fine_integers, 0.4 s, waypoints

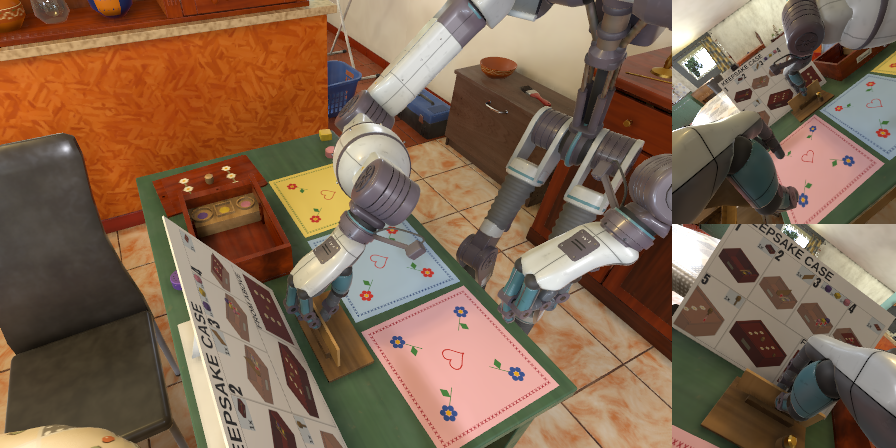R 779 -56 74, 6 -2 -100, 96 -28 7, 0, tips 21 48 153, 29 67 155, 6 68 154. L 562 202 154, 0 -1 -100, -91 42 0, 32, tips 21 -22 153, 22 -95 155, 8 -55 93. Base. Camera 1063 295 695, -50 -55 -67, -74 68 0
77930,-5645,7425,24753,18483,651,0,2133,4754,15301,2924,6734,15473,612,6813,15397,56243,20181,15414,16938,-26415,102,3247,2143,-2177,15285,2163,-9465,15465,814,-5464,9281,0,0,0

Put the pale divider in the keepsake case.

77541,-9338,14977,24396,19056,643,0,2347,6483,14740,2884,5671,15056,644,6255,15133,56228,20187,15413,16939,-26416,102,3268,2075,-2137,15288,2140,-9523,15449,805,-5467,9296,-1,0,0
